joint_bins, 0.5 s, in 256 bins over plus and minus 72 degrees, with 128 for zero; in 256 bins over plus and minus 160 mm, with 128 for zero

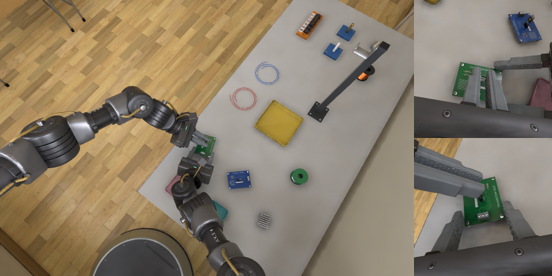R joints 63 -2 -120 63 -3 -46 -67, 643 65 820, 76 27 -59, 33 -94 0, 59. L joints 56 14 -61 39 -51 8 -155, 674 80 850, 24 -69 -68, -95 -32 0, 9. Torso joints 834. Camera 461 -78 1713, 25 18 -95, 60 -80 1

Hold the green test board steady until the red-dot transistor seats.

128 128 128 128 128 128 128 118 129 128 121 125 132 134 130 0 128
